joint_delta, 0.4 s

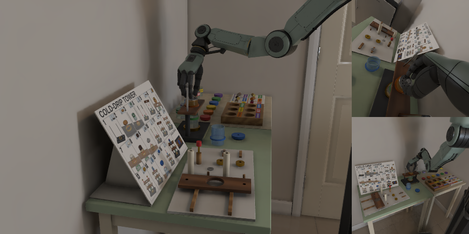R joints 59 36 64 38 -99 -88, 495 -438 180, 3 -1 -100, 82 57 2, 32, tips 20 31 149, 31 82 150, 9 82 150, -13 48 79. Torso joints 781. Base. Camera 1053 879 529, -33 -89 -30, -94 35 -1

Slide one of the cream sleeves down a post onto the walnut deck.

R496474621512432568501t500500500i500500500m500500500r500500501 B500500500
